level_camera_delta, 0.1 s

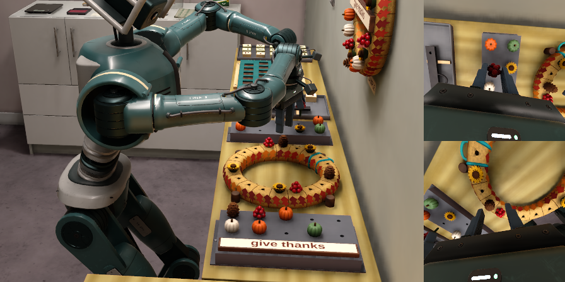R 208 653 1493, 0 100 0, -56 0 -83, 46. L 283 660 1687, 30 95 -8, -25 0 -97, 30. Base. Camera 769, 0 43 90, 100 0 0

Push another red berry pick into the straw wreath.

R496489449500500500500 L505478466500501500470 B500500500
